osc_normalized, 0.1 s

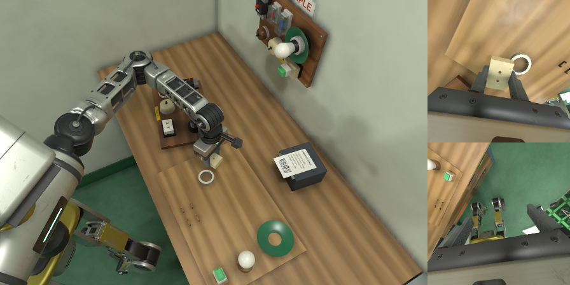R 352 -196 331, 0 0 -100, 0 -100 0, 110. L 365 374 65, 1 0 -100, -42 -91 0, 40. Base. Camera 499 -152 933, -13 55 -82, 98 22 -1

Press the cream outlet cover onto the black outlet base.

[0.000, 0.000, 0.000, 0.000, 0.000, 0.000, -1.00, -0.121, 0.077, 0.013, 0.000, 0.009, -0.104, 0.46, 0.000, 0.000, 0.000]
